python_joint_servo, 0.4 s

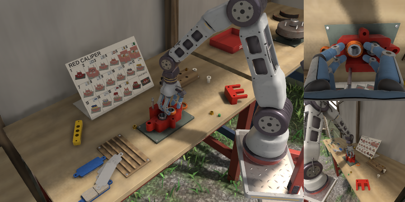R joints 23 16 123 0 40 -71, 703 -166 910, 1 0 -100, 66 75 0, 45, tips 19 -31 146, 18 30 147, -18 30 146, -18 -30 147. Torso joints 347. Base. Camera 626 873 1752, 12 -78 -61, -99 -12 -5
arm.servo_j([0.393, 0.288, 2.153, 0.002, 0.695, -1.239])
arm.gripper.move(0.045)
arm.move_thumb(0.019, -0.031, 0.146)
arm.move_index(0.018, 0.030, 0.147)
arm.move_middle(-0.018, 0.030, 0.146)
arm.move_ring(-0.018, -0.030, 0.147)
torso.move(0.347)
base.move(0.000, 0.000, 0.000)

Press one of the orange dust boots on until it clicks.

arm.servo_j([0.393, 0.277, 2.146, 0.002, 0.713, -1.240])
arm.gripper.move(0.028)
arm.move_thumb(0.018, -0.023, 0.147)
arm.move_index(0.018, 0.023, 0.147)
arm.move_middle(-0.018, 0.024, 0.147)
arm.move_ring(-0.018, -0.023, 0.147)
